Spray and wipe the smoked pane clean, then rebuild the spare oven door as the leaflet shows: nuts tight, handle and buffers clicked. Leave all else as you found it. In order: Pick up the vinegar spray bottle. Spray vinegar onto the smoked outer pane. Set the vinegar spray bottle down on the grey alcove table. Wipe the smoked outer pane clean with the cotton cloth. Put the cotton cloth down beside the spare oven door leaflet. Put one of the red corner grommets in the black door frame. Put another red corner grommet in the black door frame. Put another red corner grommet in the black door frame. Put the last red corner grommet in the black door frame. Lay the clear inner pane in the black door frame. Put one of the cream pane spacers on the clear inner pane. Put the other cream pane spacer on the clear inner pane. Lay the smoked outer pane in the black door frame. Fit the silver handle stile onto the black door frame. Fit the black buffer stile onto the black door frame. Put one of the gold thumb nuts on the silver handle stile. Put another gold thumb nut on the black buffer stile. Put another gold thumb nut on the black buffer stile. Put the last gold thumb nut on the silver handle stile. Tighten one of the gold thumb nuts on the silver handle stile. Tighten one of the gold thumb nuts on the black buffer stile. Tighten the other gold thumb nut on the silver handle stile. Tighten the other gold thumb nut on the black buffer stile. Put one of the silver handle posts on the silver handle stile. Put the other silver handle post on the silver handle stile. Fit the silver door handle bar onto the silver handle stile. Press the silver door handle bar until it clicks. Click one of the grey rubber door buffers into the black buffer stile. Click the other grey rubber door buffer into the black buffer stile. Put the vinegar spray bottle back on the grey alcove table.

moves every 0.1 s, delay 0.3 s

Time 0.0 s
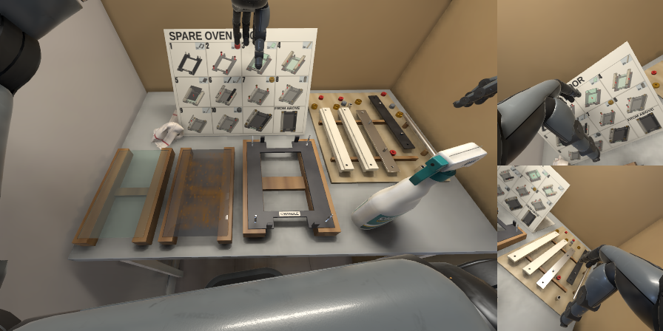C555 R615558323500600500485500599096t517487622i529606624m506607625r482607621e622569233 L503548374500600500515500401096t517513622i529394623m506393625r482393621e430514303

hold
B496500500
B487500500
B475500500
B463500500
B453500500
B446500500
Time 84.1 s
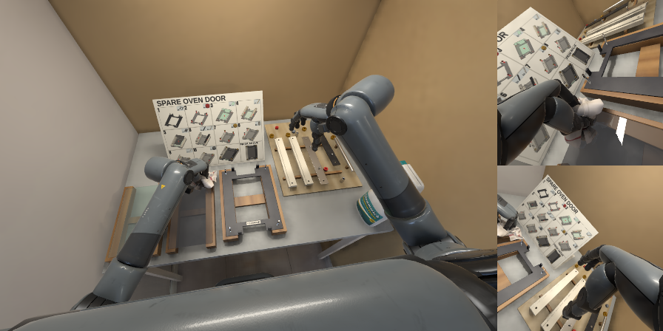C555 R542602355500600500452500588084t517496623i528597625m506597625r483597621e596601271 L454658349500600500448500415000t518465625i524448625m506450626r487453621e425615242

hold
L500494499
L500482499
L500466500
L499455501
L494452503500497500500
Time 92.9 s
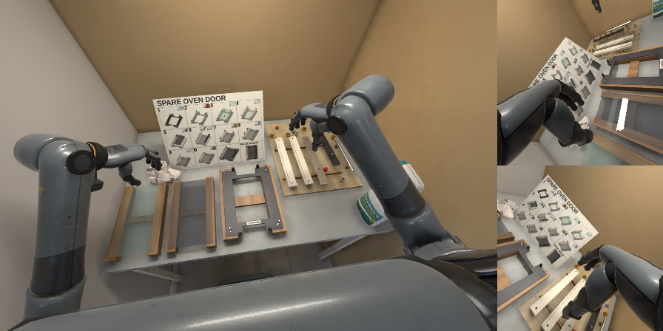C555 R542602355500600500452500588084t517496623i528597625m506597625r483597621e596601271 L425613325500600501442501419050t517487623i527420624m506420624r484420621e411611231

L496507507500495500500t500503500i500497500m500497500r500497500
L491515516500489500500t500505500i500495500m500495500r500495500
L485525528500481500500e511505508
L479533537500475500500r500497500e515507512
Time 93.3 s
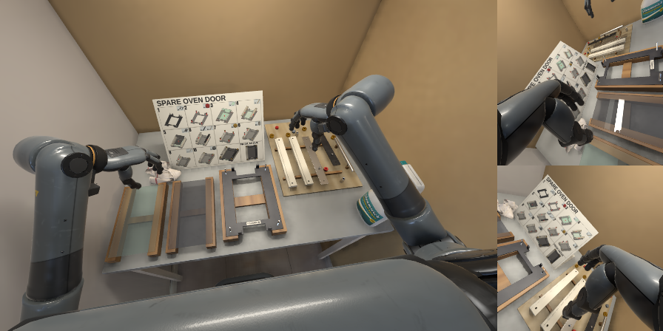C555 R542602355500600500452500588084t517496623i528597625m506597625r483597621e596601271 L425613325501600500442501419051t517487623i527420624m506420624r484420621e411611231

L477539542500471500500
L476540543500470501500
L476541542501470501500
L478541540501472501500
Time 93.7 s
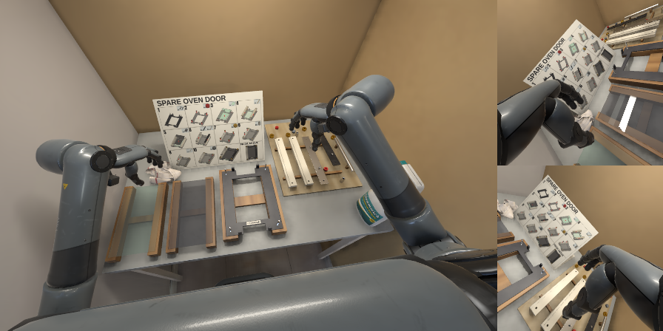C555 R542602355500600500452500588084t517496623i528597625m506597625r483597621e596601271 L417626339501600500469500405060t517491623i527415624m506415624r484415621e416613237

L482542534501478501500
L488540526501485501500
L493535517501491501500
L496529510501495501500
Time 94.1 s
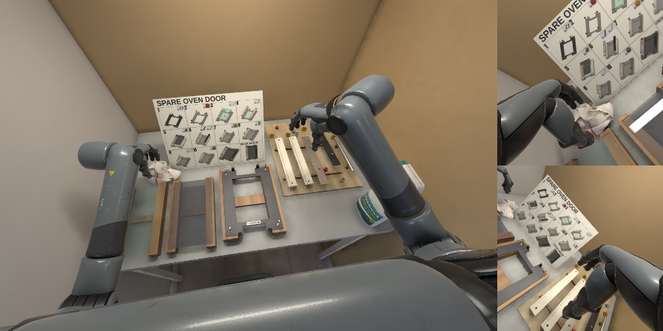C555 R542602355500600500452500588084t517496623i528597625m506597625r483597621e596601271 L408644356502600499511499401060t517492623i527415624m506415624r484415621e423614248

L498523506
L500519504
L500517503
L499515502
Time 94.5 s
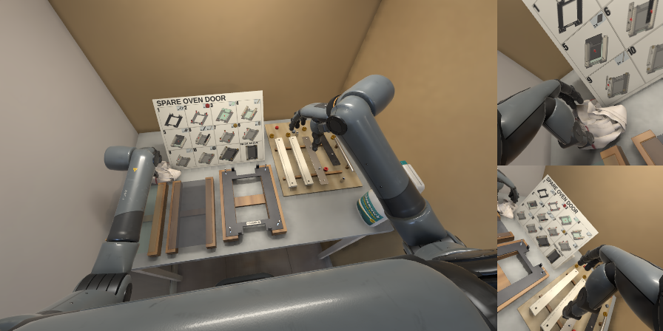C555 R542602355500600500452500588084t517496623i528597625m506597625r483597621e596601271 L405658363501600499523499403060t517492623i527415624m506415624r484415621e426613253

L500509501
hold
L500500500
hold
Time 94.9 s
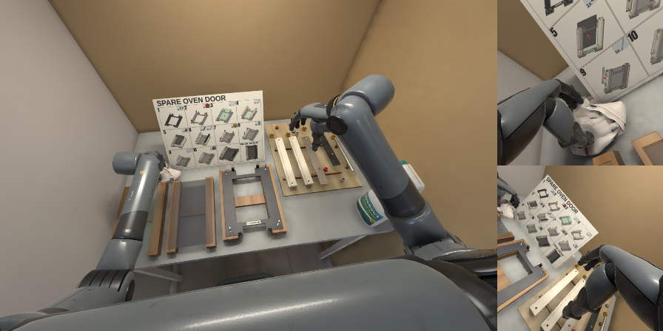C555 R542602355500600500452500588084t517496623i528597625m506597625r483597621e596601271 L404665364501600500523499403060t517492623i527415624m506415624r484415621e426613254

Lt500496500i500503500m500503500r500503500
Lt500494500i499505500m500505500r500505500
Li499505500
Lt500495500i500505500m500505500r500505500
Lt500496500i500505500m500505500r500505500
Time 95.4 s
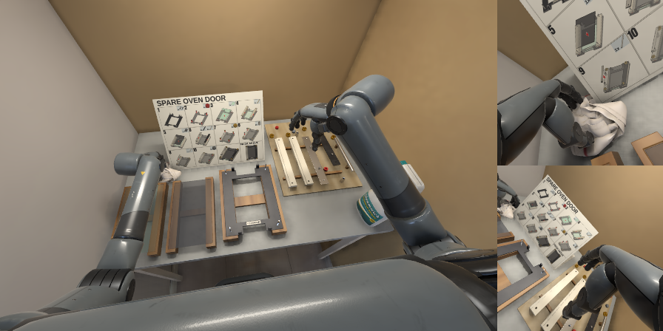C555 R542602355500600500452500588084t517496623i528597625m506597625r483597621e596601271 L404665365501600500523500403057t517490623i527416624m506416624r484416621e426613254

Lt500496500i500505500m500505500r500505500
Lt500496500i500505500m500505500r500505500
Lt500496500i500505500m500505500r500505500
Lt500496500i500504500m500505500r500505500
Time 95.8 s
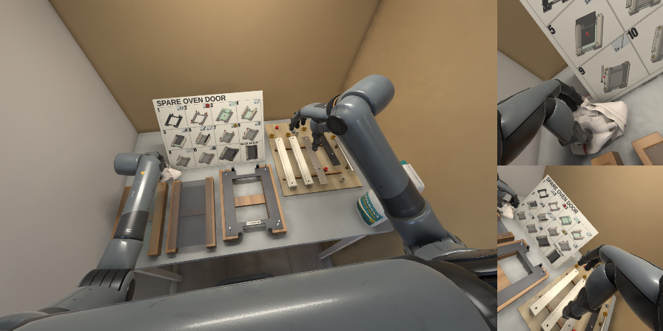C555 R542602355500600500452500588084t517496623i528597625m506597625r483597621e596601271 L404665365501600500523500403045t517484623i526423624m506423624r485423621e426613254

Lt500496500i500504500m500505500r500505500
Lt500496500i500504500m500505500r500505500
Lt500496500i500504500m500505500r500505500
Lt500496500i500504500m500505500r500505500
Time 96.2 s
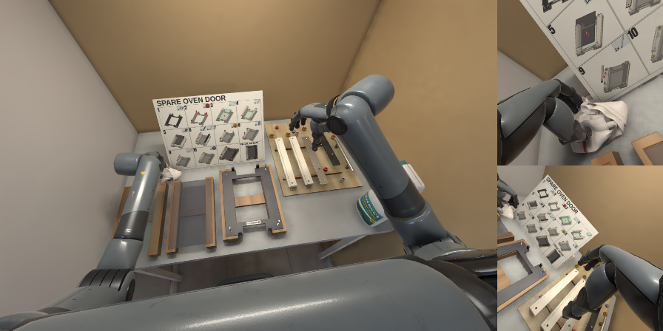C555 R542602355500600500452500588084t517496623i528597625m506597625r483597621e596601271 L404665365501600500523500403035t517480624i526428624m506428624r485429621e426613254

Lt500496500i500504500m500505500r500505500
Lt500495500i500504500m500505500r500505500
Lt500495500i500504500m500505500r500505500
Lt500495500i500505500m500505500r500505500
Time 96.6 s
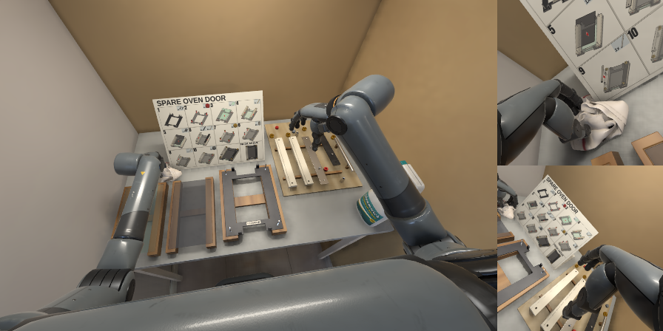C555 R542602355500600500452500588084t517496623i528597625m506597625r483597621e596601271 L404665365501600500523500403026t517476624i525433625m506434625r486435621e426613254

Lt500495500i500505500m500505500r500506500
Lt500495500i500505500m500506500r500506500
Lt500494500i500505500m500506500r501506500
Lt500494500i499505500m500506500r501506500
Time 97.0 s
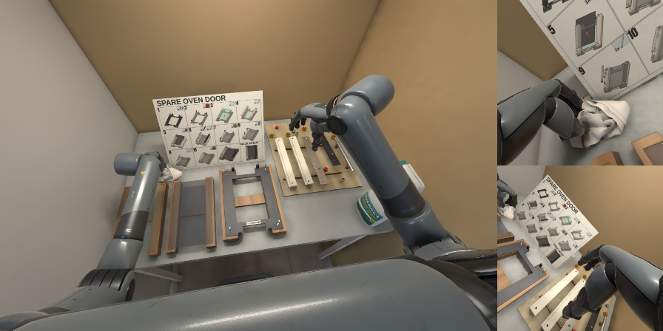C555 R542602355500600500452500588084t517496623i528597625m506597625r483597621e596601271 L404665365501600500523500403016t517471624i525438625m506440625r486441621e426613254

Lt500493500i499506500m500506500r501506500
Lt500493499i499506499m500507499r500505500
Lt500492499i499507499m500506499
Lt500496499i499508499
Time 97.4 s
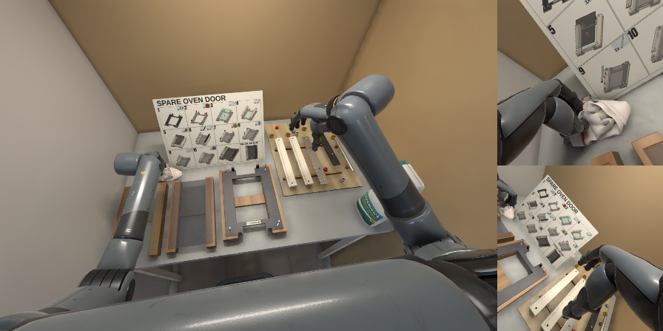C555 R542602355500600500452500588084t517496623i528597625m506597625r483597621e596601271 L404665365501600500523500403006t517466624i524443625m506446625r487448621e426613254

hold
Lt502484496i499508497m500506497
Lt504469489i499514494m500510495
Lt506457479i498521489m500514492
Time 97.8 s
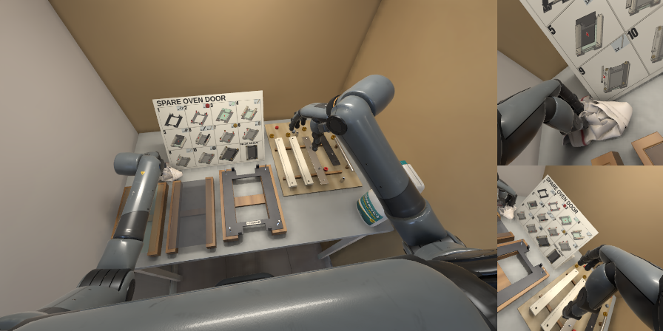C555 R542602355500600500452500588084t517496623i528597625m506597625r483597621e596601271 L404665365501600500523500403002t516466625i524446626m506449626r487452621e426613254

Lt507456478i498522489
hold
Li498524488
hold
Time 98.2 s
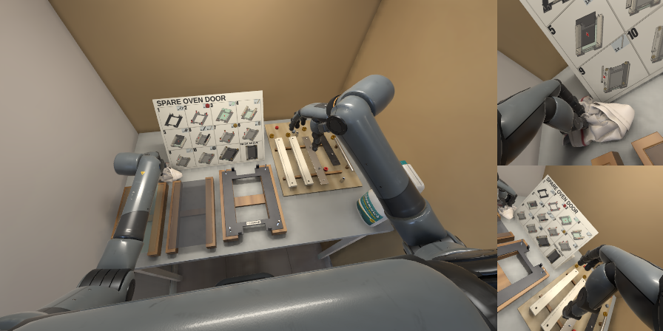C555 R542602355500600500452500588084t517496623i528597625m506597625r483597621e596601271 L404665365501600500523500403000t516465625i524448625m506449626r487452621e426613254

hold
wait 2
L498493504
L495485509501500500500
L494483515
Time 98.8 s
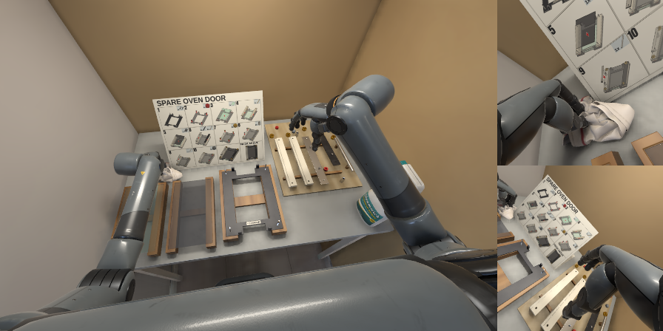C555 R542602355500600500452500588084t517496623i528597625m506597625r483597621e596601271 L404665365501600500523500403000t516464625i524447626m506449626r487452621e426613254

L493486520
L493493525
L493500527
L495507521
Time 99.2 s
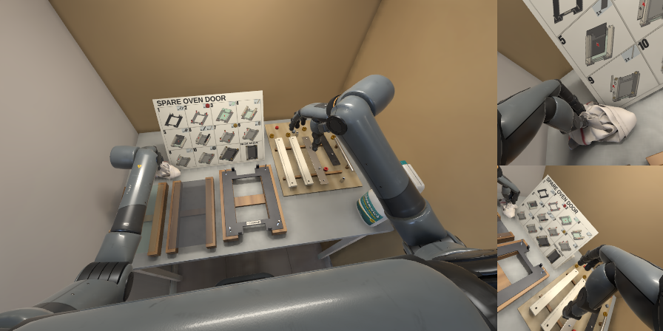C555 R542602355500600500452500588084t517496623i528597625m506597625r483597621e596601271 L402659371501600501523501403000t516464625i524447626m506449626r487452621e425611260

L498510511
L499507504
L500502501
hold
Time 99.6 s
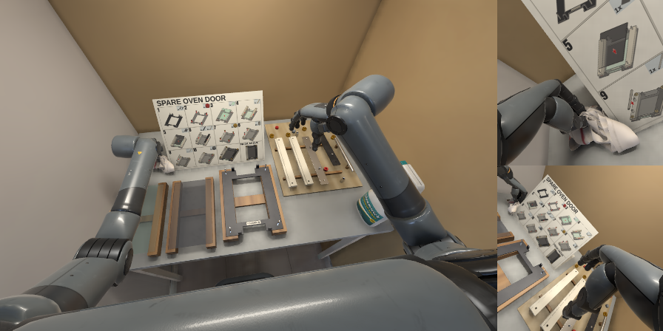C555 R542602355500600500452500588084t517496623i528597625m506597625r483597621e596601271 L400661379501600500523500403000t516464625i524447626m506449626r487452621e424606269

hold
hold
hold
hold
hold
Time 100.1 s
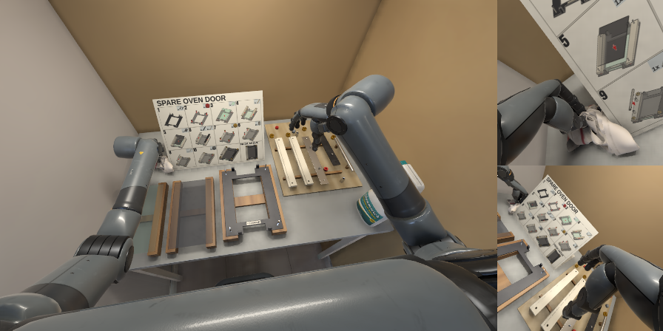C555 R542602355500600500452500588084t517496623i528597625m506597625r483597621e596601271 L400662380501600501523501403000t516464625i524447626m506449626r487452621e424606269

hold
Lt506459479
Lt504471487i499513494m500505495r499493501
Lt501499497i501492499m500487499r498480502
Lt500519499i502480500m500477499r497471501
Lt501524500i502477499r498479500
Lt500522500i502480499m500485499r499492498
Lt500509500i501491499m500493499r500496498
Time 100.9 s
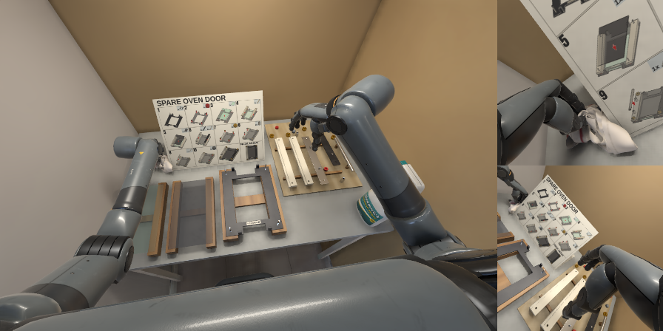C555 R542602355500600500452500588084t517496623i528597625m506597625r483597621e596601271 L400662380501600501523501403010t517465623i525440625m506438625r486434623e424606269

Lt500501500i500498500
hold
Li500501500
hold
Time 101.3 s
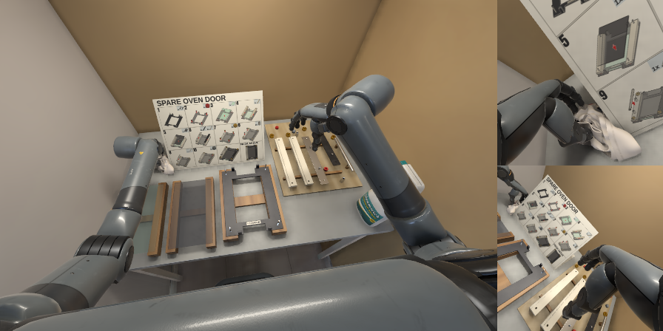C555 R542602355500600500452500588084t517496623i528597625m506597625r483597621e596601271 L400662380501600501523501403047t517485624i526421624m506423624r485423621e424606269

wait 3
L500498499
L500489498
L500477495
L502461492
L503448487500501500500
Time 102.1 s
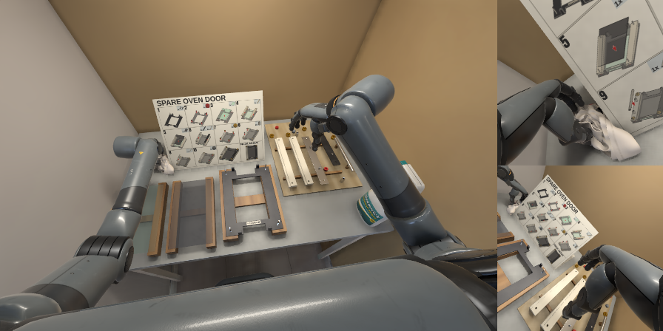C555 R542602355500600500452500588084t517496623i528597625m506597625r483597621e596601271 L400660379501600501523501403045t517484624i526422625m506422624r485422621e424606268

L506444481500505500500
L510445475499509500500
L514448468499514500500
L517452463499518500500
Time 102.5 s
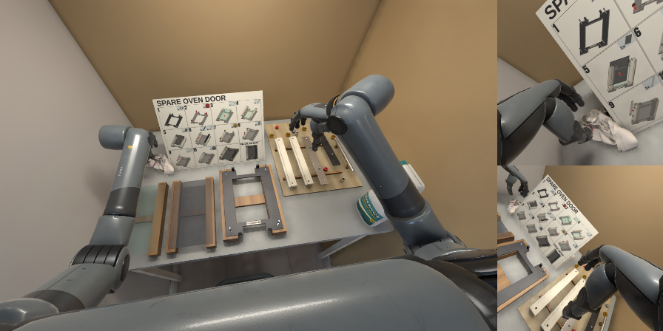C555 R542602355500600500452500588084t517496623i528597625m506597625r483597621e596601271 L401640374500600502521502402045t517484624i526422624m506422624r485422621e422608263

L519455460499520500500
L521459459499522500500
L523470455499523499500
L524483451499525499500
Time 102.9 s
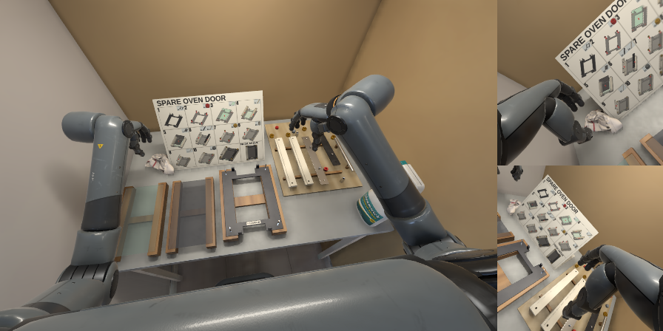C555 R542602355500600500452500588084t517496623i528597625m506597625r483597621e596601271 L408618358500600502496502400045t517484624i526422624m506422624r485422621e417610255

L525497449499526500500
L525505450499526500500e503507466
L520507460499521499500e505505473
L514506473499514499500
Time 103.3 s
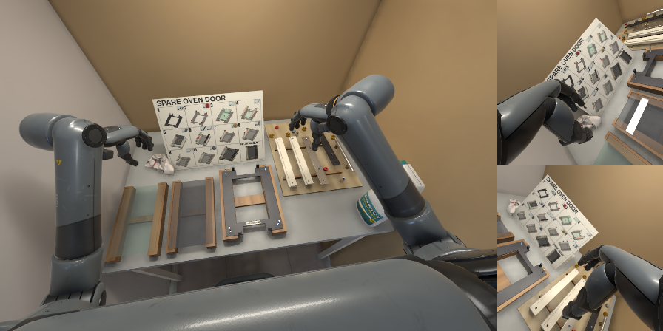C555 R542602355500600500452500588084t517496623i528597625m506597625r483597621e596601271 L419610338500600502461502408045t517484624i526422624m506422624r485422621e415612243

L507504487498507499500
L502502496499503499500
hold
hold
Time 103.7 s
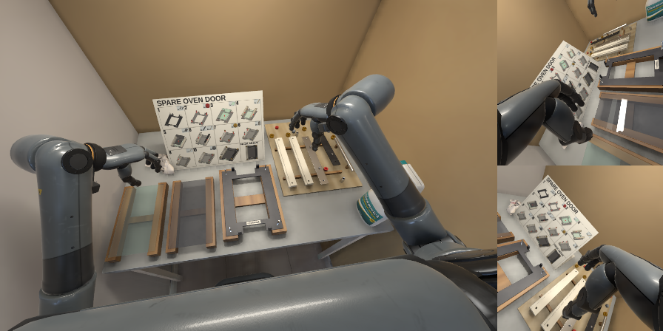C555 R542602355500600500452500588084t517496623i528597625m506597625r483597621e596601271 L425612325500600501441501419045t517484624i526422624m506422624r485422621e416613234

hold
Re486509500
Re472518500
Re467520500
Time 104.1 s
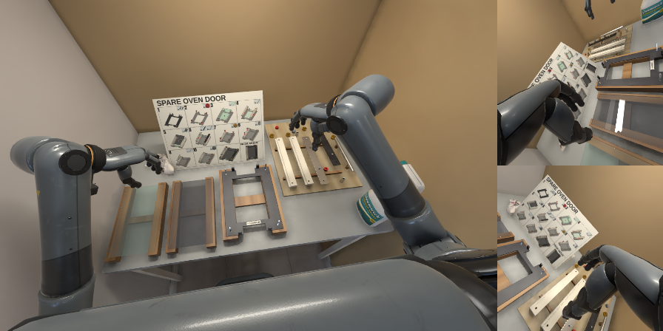C555 R542602355500600500452500588084t517496623i528597625m506597625r483597621e596601271 L425612325501600501441501420045t517484624i526422624m506422624r485422621e417613233

Re466518501
R500500500e465515502
Re464512502
Re466510502
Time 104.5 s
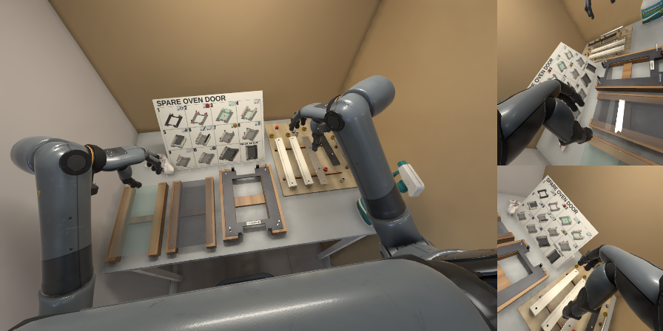C555 R542602355499600500452500588084t517496623i528597625m506597625r483597621e583609271 L425612325501600501441501419045t517484624i526422624m506422624r485422621e417613233

hold
Re492501501
hold
hold
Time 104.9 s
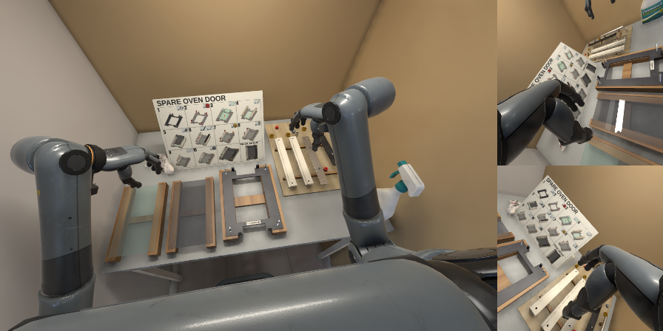C555 R542602355499600500452500588084t517496623i528597625m506597625r483597621e570613271 L425612325501600501441501419045t517484624i526422624m506422624r485422621e417613233

hold
hold
B507500500
B520500500
L500501503 B535500500
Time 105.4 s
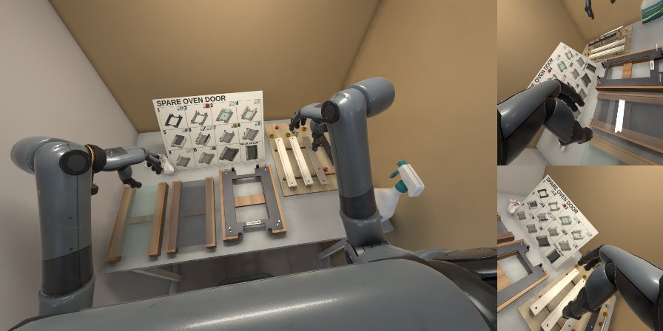C555 R542602355500600500452500588084t517496623i528597625m506597625r483597621e569613271 L425613325501600501441501419045t517484624i526422624m506422624r485422621e417613233

R499504506 B547500500
B554500500
L500501503499500500500 B557500500
B556500500
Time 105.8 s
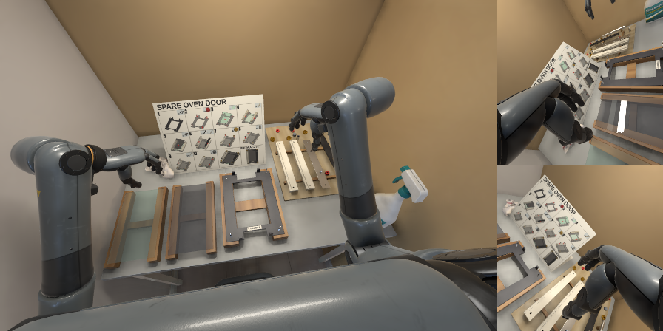C554 R542601356500600501452499588084t517496623i528597625m506597625r483597621e568614276 L425612326501600502441502419045t517484624i526422624m506422624r485422621e416613238

B551500500
B540500500
B527500500
B512500500
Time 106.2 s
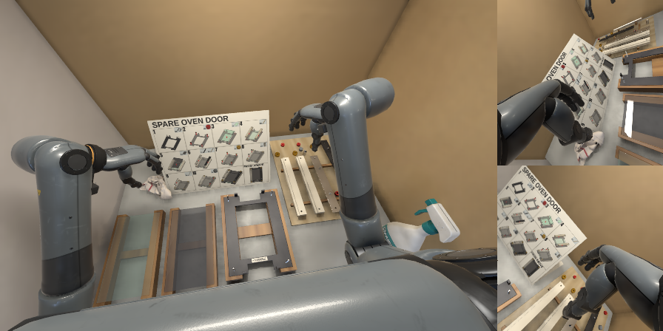C555 R542602355500600500452500588084t517496623i528597625m506597625r483597621e569613273 L426613325501600501441501419045t517484624i526422624m506422624r485422621e416613236

hold
hold
B500500500
Rt500498500i500502500m500501500r501494500
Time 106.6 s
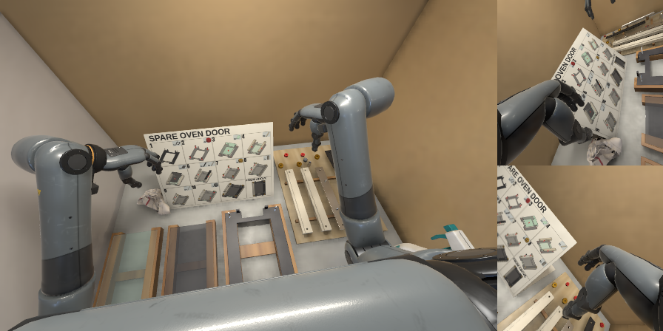C555 R542603355500600500452500588084t517496623i528597625m506597625r483597621e569613270 L426613324501600500441501419045t517484624i526422624m506422624r485422621e417613232

Rt500495500i501506500m500504500r503471494
Rt500493499i501508499m500508500r504449473
Rt500493498i501506498m500508499r503454454
Rm500506499r501474458
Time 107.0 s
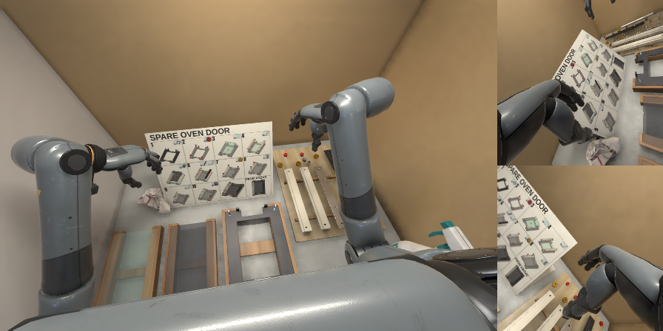C555 R542602355500600500452500588087t517495623i528598625m506598625r483593621e569613271 L425612325501600501441501419045t517484624i526422624m506422624r485422621e417613233

Rt500498499r500492475
Rm500501500r500498492
Rr500499494
Rr500500495
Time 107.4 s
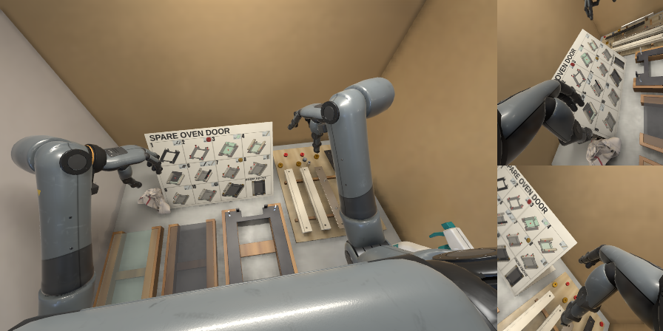C555 R542602355500600500452500588096t517487622i529602625m506606624r487541575e569613272 L425612325501600501441501419045t517484624i526422624m506422624r485422621e416613234

hold
R501500500t500509502i500501500m500497500
R507505505500503500500t500515502i499495500m500492500
R515510511500506500500t500518502i499490500m500488500
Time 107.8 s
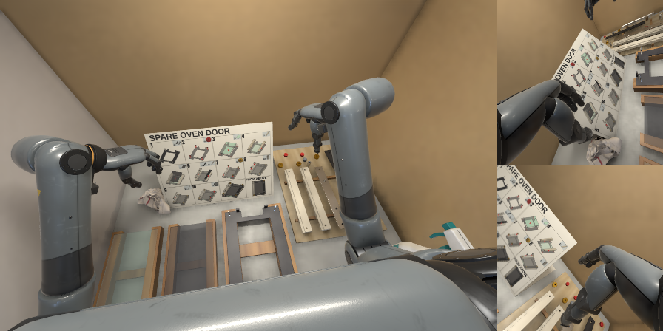C555 R542602355500600500452500588096t517487622i529602625m506607624r487540567e569613271 L426612325501600501441501419045t517484624i526422624m506422624r485422621e417613234

R526517519500511500500t500513500i499489499m500488500
R535524525500515500500t500512500i499491499m500488500
R541528529500517500500t500513500i499489500m500488500
R544529531501518500500t500516500i499487500m500488500
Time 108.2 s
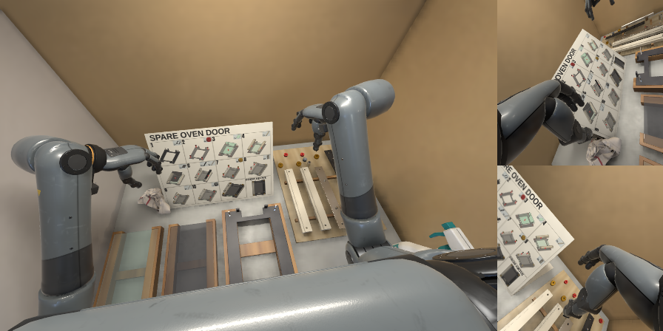C555 R546605359500600500458500591076t517503624i528594625m506597624r487540567e570613271 L426612325501600501441501419045t517484624i526422624m506422624r485422621e417613234

R544529532501519499500t500514500i499488500m500488500
R544529532501519499500i499488500m500488500
R544529532501519499500t500501500i499490500m500488500
R545530532501519499500t500501500i500495500m500495500
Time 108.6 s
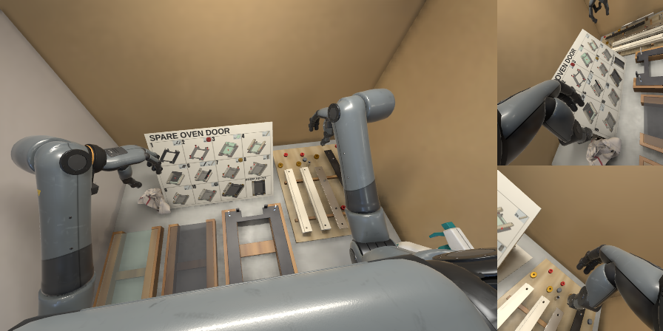C555 R564617372499600500483500599045t517519624i527580625m506582624r487540567e572612272 L425612325501600501441501419045t517484624i526422624m506422624r485422621e416613234

R544530532501518499500t500501500i500497500m500495500
R542530531501518499500t501505499i500498499m500499499
R539532528502516499500t500501500i500499500m500499500
R534535524502513499500t500504499i500498500m500498500
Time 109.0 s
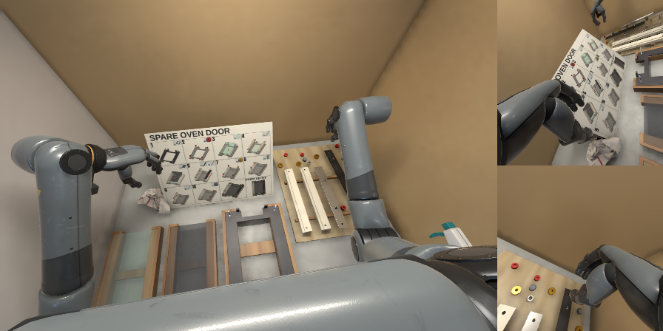C555 R584631386500600499511501599029t517524624i526569625m506571624r487540567e573609280 L426612325501600501441501419045t517484624i526422624m506422624r485422621e417613234

R524531518501510499500t501508498i500496499m500495499r500500498
R515522512501506499500t500499500i500501500m500501500r500501500
R507511506i500502501m500501501
R502503501501501500500r500500501
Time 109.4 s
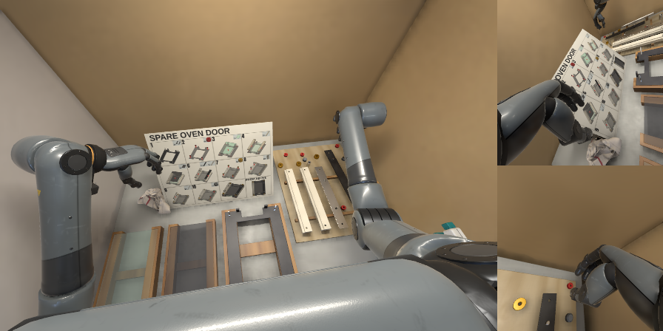C555 R599645398500600499533501595024t517528623i525567624m506569624r487540567e574604289 L425612325501600501441501419045t517484624i526422624m506422624r485422621e416613234

R500500500
Rm500499500
Ri500499499
R501507502
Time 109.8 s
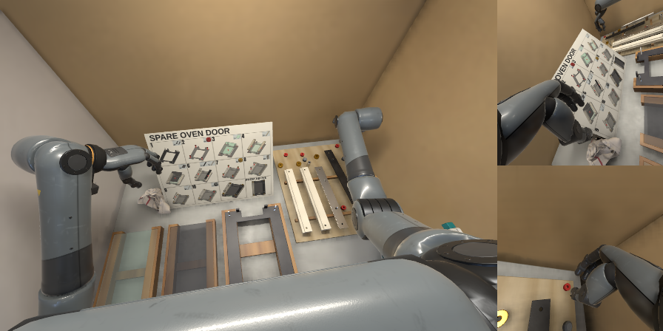C555 R602650400500600500536500593026t517526623i525569625m506569625r487540567e574603290 L426612325501600501441501419045t517484624i526422624m506422624r485422621e417613234

R502515504
R503522505
R503526505
R502523503
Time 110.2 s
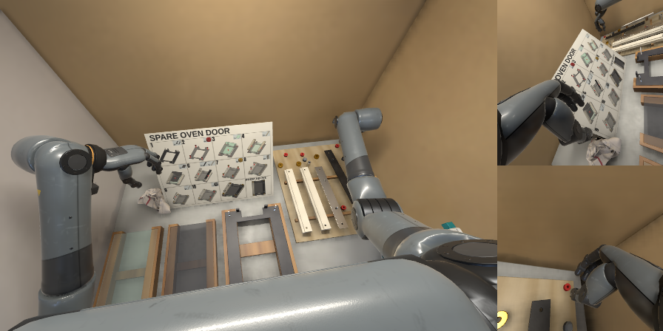C555 R603652401500600500536500593025t517526623i525568624m506568625r487540567e573602292 L426612325501600501441501419045t517484624i526422624m506422624r485422621e417613234

R501517501
R501512500
R500509500
R500505500
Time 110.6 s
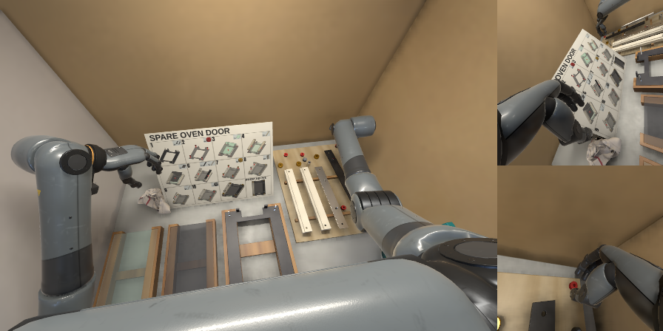C555 R603662402500600500536500593025t517526623i525568624m506568625r487540567e572600295 L425612325501600501441501419045t517484624i526422624m506422624r485422621e416613233

hold
hold
Rt500504500i500497500m500494499
hold
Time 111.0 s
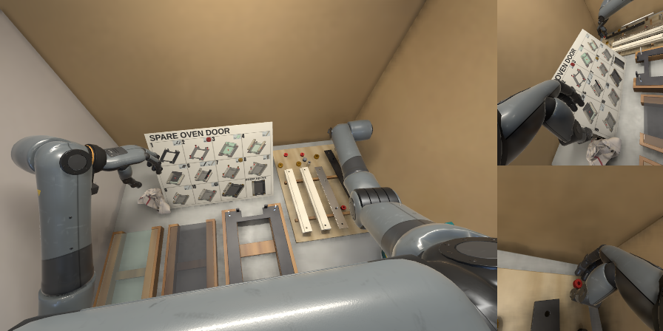C555 R604665403500600500536500593025t517526623i525568624m506568625r487540567e572599296 L426612325501600501441501419045t517484624i526422624m506422624r485422621e417613234

Ri500497500m500495500
Rt500504500i500496500m500496500
Rt500504500m500496500
Rt500505500i500496500m500495500
Rt500505500i500496500m500496500
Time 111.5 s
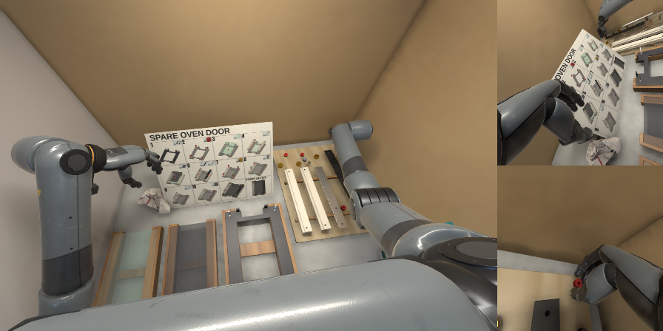C555 R604665403500600500536500593018t517528624i525564624m506562624r487540567e572599296 L426612325501600501441501419045t517484624i526422624m506422624r485422621e417613234

Rt500501500i500496500m500500501
Ri500496501m500501500
Rt500503499i500499500m500499499
Rt501507498m500496498r500500499
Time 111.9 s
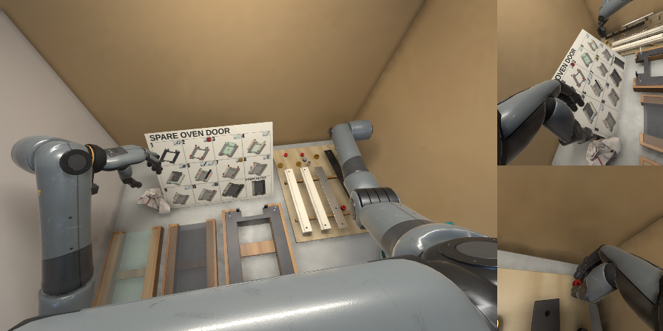C555 R604665403500600500536500593012t517530624i525559624m506558625r487540567e572599296 L426612325501600501441501419045t517484624i526422624m506422624r485422621e417613234

Rt501510498i500499499r500500497
Rt501509498i500498499
R500496500r500500497
R500485500r500500497
